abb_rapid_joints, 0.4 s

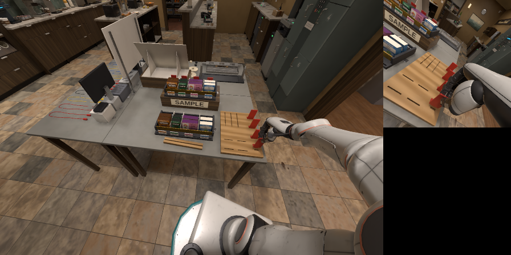R joints 12 -7 134 43 29 -78, 536 -6 132, 6 3 -100, 95 29 6, 0, tips 22 54 176, 34 75 178, 9 76 177, -14 58 81, -31 59 73. Torso joints 447. Base. Camera 10 188 712, 58 26 -77, 41 -91 0
MoveAbsJ [12.3,-7.1,133.7,42.9,29.5,-77.7], vmax, fine, tool0;
g_MoveTo 0.0;
Set_thumb [21.5,54.1,176.1];
Set_index [33.7,74.9,178.2];
Set_middle [9.4,75.7,177.4];
Set_ring [-14.2,58.3,80.7];
Set_little [-30.8,58.8,73.3];
Set_torso [447.1];
Set_base [0.0,0.0,0.0];

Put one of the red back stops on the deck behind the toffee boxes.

MoveAbsJ [-2.7,-10.9,131.9,20.4,25.5,-42.2], vmax, fine, tool0;
g_MoveTo 0.6;
Set_thumb [23.4,68.8,171.1];
Set_index [31.8,67.2,175.4];
Set_middle [8.2,68.5,174.6];
Set_ring [-15.0,61.6,79.2];
Set_little [-30.7,59.7,72.6];
